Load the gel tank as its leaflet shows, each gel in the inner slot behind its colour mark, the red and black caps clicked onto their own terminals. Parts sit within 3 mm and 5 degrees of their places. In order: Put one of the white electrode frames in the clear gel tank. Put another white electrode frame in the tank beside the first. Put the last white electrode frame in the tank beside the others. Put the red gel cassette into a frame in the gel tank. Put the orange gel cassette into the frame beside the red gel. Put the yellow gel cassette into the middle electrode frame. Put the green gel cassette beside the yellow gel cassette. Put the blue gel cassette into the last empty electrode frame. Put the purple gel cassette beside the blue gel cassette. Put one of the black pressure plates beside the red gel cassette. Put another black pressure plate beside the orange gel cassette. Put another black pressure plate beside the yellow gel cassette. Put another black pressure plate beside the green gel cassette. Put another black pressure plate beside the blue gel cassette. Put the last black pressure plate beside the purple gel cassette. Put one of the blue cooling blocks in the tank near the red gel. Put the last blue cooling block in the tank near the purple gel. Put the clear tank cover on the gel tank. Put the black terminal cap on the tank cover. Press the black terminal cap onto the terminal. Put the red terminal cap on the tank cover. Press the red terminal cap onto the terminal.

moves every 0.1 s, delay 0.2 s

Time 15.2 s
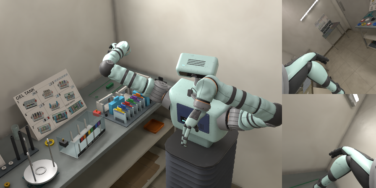C533 R447749764462586535484457589081t513490603i518589604m503590605e452718659 L543713504500600500560500580081t513510603i518411604m503410605e625702519

R522518500497483475500e505501515
R520515499496484478500e504502514
R518512500497486482500e504501512
R516510500497488485500e504501510
R514508499497490488500e503501508
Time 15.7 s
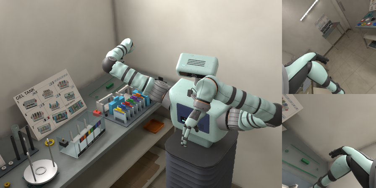C533 R458761764499596526439479576081t513490603i518589604m503590605e454718668 L543714504500600500560500580081t513510603i518411604m503410605e625702519

R511505498498493492500
R508502499499495495500
R505501500499497497500
hold
hold
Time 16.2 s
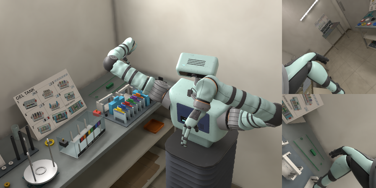C533 R465766764517595525422498563081t513490603i518589604m503590605e456719673 L543713504500600500560500580081t513510603i518411604m503410605e625702519

hold
hold
R502498500
R503497500
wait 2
R502498500
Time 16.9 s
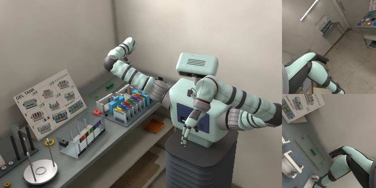C533 R466766764519595524421500561081t513490603i518589604m503590605e456719673 L543714504500600500560500580081t513510603i518411604m503410605e625702519

hold
R501500500t500502501i500498501m500497500
R498511498t500508501i500492501m500492500
R495524496500499500500t500511501i500489501m500488500
R493536496500498500500t500512500i500488500m500488500
R493544496500498500500t500512500i500489500m500488500
R495546496t500512500i500489500m500488500
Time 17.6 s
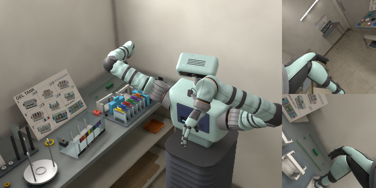C533 R465772763519595525421500561073t513496605i518581606m503582605e455720672 L543714504500600500560500580081t513510603i518411604m503410605e625702519

R497545497t500514500i500488500m500488500
R499539498500500500500t500513500i500489500m500488500
R500531499t500501500i500498500m500498500
R501522500t500509498i500494499m500497499
R501514500t499500500i500497500m500498500
